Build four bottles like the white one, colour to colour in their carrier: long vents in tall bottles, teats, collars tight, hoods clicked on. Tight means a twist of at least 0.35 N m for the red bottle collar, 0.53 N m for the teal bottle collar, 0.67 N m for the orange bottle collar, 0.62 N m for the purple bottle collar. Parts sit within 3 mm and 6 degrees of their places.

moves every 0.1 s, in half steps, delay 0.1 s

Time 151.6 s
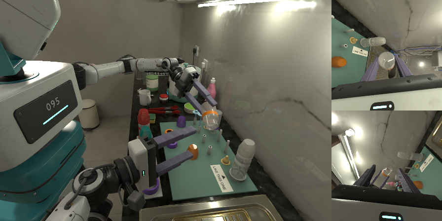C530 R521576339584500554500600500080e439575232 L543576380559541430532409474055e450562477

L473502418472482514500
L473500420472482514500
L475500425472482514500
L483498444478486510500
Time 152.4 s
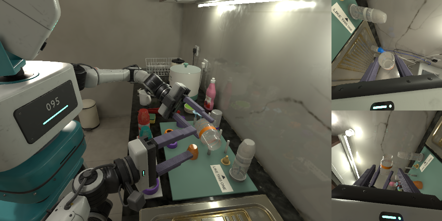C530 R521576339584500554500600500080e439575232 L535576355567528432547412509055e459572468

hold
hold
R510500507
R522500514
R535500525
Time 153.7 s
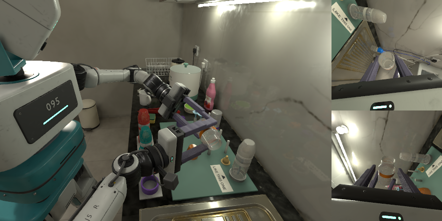C530 R538576350584501554500600500080e452575244 L535577355567528432547412509055e459572468

R498500499500500500469
hold
hold
hold
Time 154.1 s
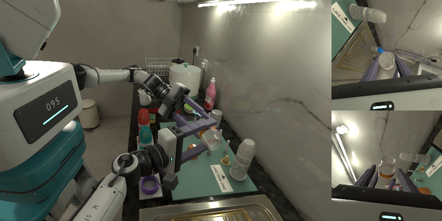C530 R538576350584501554500600500057e452575244 L535577355567528431547412509055e459572468

hold
hold
L500500500500500500520
R500500500500500500494
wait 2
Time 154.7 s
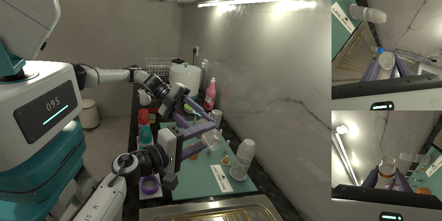C530 R538576350584501554500600500055e451575244 L535577355567528432547412509069e459572468

hold
hold
L498500504
L497502516
L493502534502500501500
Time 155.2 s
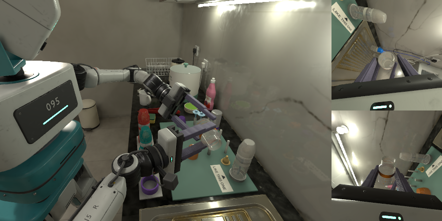C530 R538576350584501554500600500054e451575244 L535577356567528431547412509075e458572469

L488500556508504501500
R499500502 L486498570514510502494
R494504504497496497500 L491506573523516504500
R486510507491494491500 L501516571529520504485
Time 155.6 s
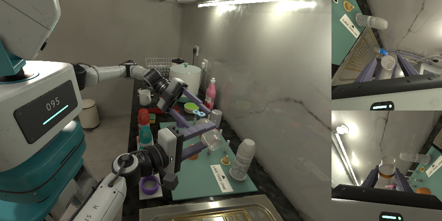C530 R537576350584500554500600499054e451576244 L533577369563535431548412500075e448564478

R475518513484490486500e494498493 L509524568531522503500
R465522519480486482492e492500490 L509528568530522502492
R462526522477484479500 L509530568530522502500
R460528521475482478500 L511530568531522503491
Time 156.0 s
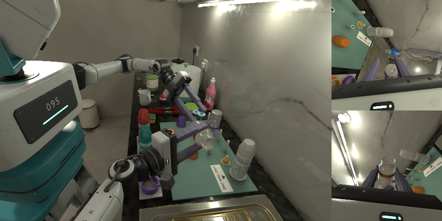C530 R531580353579499561512598487054e449577242 L535582384552552432548416473052e445561480

R460528521473482477500 L511530568531522503500
R460528521474484480500 L512528571531522503492
R457528522474484480490 L512528571531522503500
R458528521475482478500 L512530571531522503495
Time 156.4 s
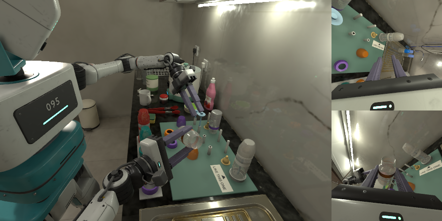C530 R522586358570499571531591471054e448577240 L537588400539568438543427447035e449561478

R460528521475482478500 L512530571531522503500
R460530521475482478500 L513530574532520501500
R457528522475482478500 L513528574532520501500
R458530521474484480500 L513528574531520503500e524484485
